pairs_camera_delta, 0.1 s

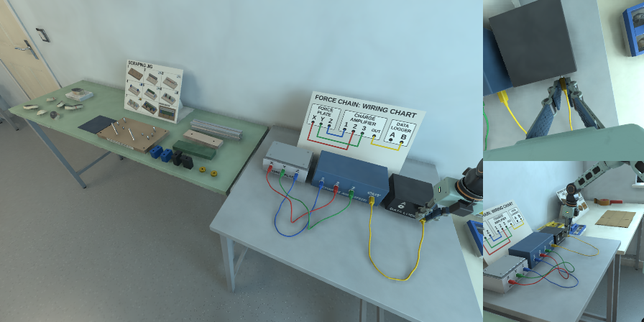R 611 183 685, 8 58 81, 91 29 -30, 13. Base. Camera 1521, 0 -73 -69

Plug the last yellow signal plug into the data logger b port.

position x=+5 y=-7 z=+8 rotation rx=+0.4 ry=+0.1 rz=-0.2 grip=-13 | base forward=+0 left=+0 turn_left=+0.0
